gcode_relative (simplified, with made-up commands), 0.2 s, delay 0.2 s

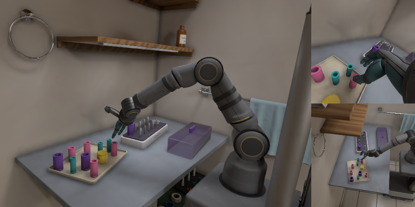R 589 106 107, 41 21 -89, 46 -89 0, 41, tips 13 13 105, 18 66 106, 3 66 105. Base. Camera -79 692 466, 60 -77 -23, -78 -62 6

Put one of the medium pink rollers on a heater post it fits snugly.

G91 G1 X0.0 Y0.0 Z0.0 A0.0 B0.0 C0.0 S40.4
